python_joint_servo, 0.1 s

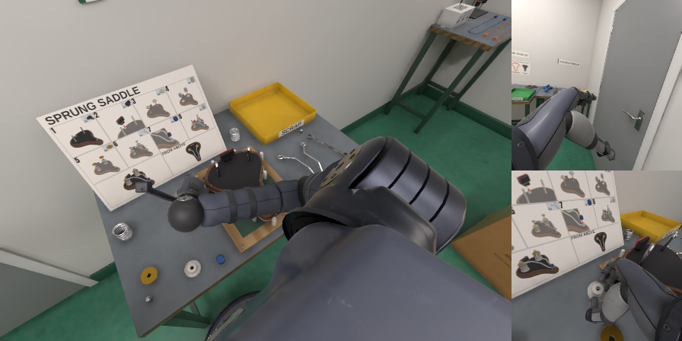R joints 17 29 -51 119 -16 -100 126, 484 -164 842, 49 21 -84, 40 -92 0, 21, tips 17 22 107, 17 71 108, 6 44 67, -10 41 60, -21 40 54. L joints 29 19 1 142 -23 -99 68, 504 360 1204, 86 7 -50, -17 -89 -42, 96, tips 15 12 123, 21 -106 124, 4 -106 125, -13 -107 122, -28 -104 102. Torso joints 714. Base. Head -50 53. Camera 99 -56 1416, 38 -46 -80, -77 -64 0
right.servo_j([0.304, 0.506, -0.895, 2.083, -0.277, -1.752, 2.195])
right.gripper.move(0.021)
right.move_thumb(0.017, 0.022, 0.107)
right.move_index(0.017, 0.071, 0.108)
right.move_middle(0.006, 0.044, 0.067)
right.move_ring(-0.010, 0.041, 0.060)
right.move_little(-0.021, 0.040, 0.054)
left.servo_j([0.514, 0.333, 0.011, 2.486, -0.404, -1.730, 1.178])
left.gripper.move(0.096)
left.move_thumb(0.015, 0.012, 0.123)
left.move_index(0.021, -0.106, 0.124)
left.move_middle(0.004, -0.106, 0.125)
left.move_ring(-0.013, -0.107, 0.122)
left.move_little(-0.028, -0.104, 0.102)
torso.move(0.714)
base.move(0.000, 0.000, 0.000)
head.move(-0.873, 0.934)

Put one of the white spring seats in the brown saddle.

right.servo_j([0.268, 0.559, -0.884, 2.226, -0.292, -1.863, 2.215])
right.gripper.move(0.017)
right.move_thumb(0.017, 0.023, 0.106)
right.move_index(0.017, 0.068, 0.107)
left.servo_j([0.515, 0.333, 0.010, 2.484, -0.404, -1.730, 1.179])
head.move(-0.871, 0.934)
